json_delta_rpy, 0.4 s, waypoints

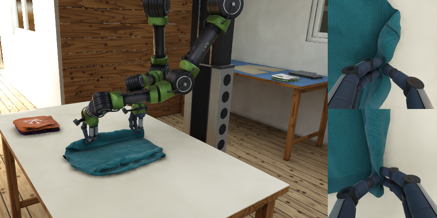R 326 -84 51, 0 -26 -97, -11 -96 26, 0, tips 0 -10 144, 12 2 146, -12 2 147. L 573 -109 55, 0 -25 -97, 9 -96 25, 0, tips 0 7 146, 12 -7 147, -12 -7 146. Base. Camera 1194 1069 609, -65 -70 -30, -74 67 3

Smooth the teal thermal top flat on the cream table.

{"right": {"position": {"x": -0.1, "y": 2.4, "z": 0.5}, "rotation": {"roll": -0.8, "pitch": 0.1, "yaw": -0.2}, "thumb": {"thumb_x": 0.0, "thumb_y": 22.3, "thumb_z": -12.1}, "index": {"index_x": 0.0, "index_y": -16.4, "index_z": -9.5}, "middle": {"middle_x": 0.0, "middle_y": -20.0, "middle_z": -11.0}}, "left": {"position": {"x": 0.7, "y": 1.8, "z": -0.3}, "rotation": {"roll": -1.0, "pitch": 0.0, "yaw": 0.1}, "thumb": {"thumb_x": 0.0, "thumb_y": -25.6, "thumb_z": -15.3}, "index": {"index_x": 0.0, "index_y": 19.1, "index_z": -9.8}, "middle": {"middle_x": 0.0, "middle_y": 20.0, "middle_z": -9.6}}, "base": {"forward": 0.1, "left": 0.0, "turn_left": 0.0}}
